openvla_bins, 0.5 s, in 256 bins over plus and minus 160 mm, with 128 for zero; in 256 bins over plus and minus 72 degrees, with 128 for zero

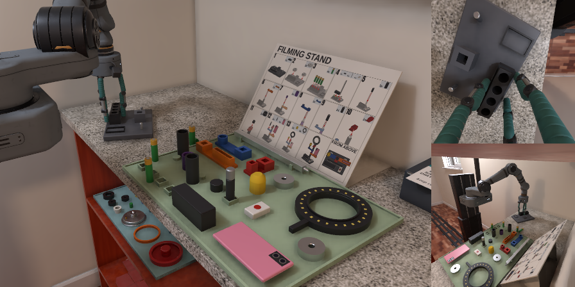R -344 -99 1300, 1 90 43, -21 42 -88, 59. Camera 1386, -1 -90 -43

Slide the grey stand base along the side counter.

128 129 128 128 128 127 151
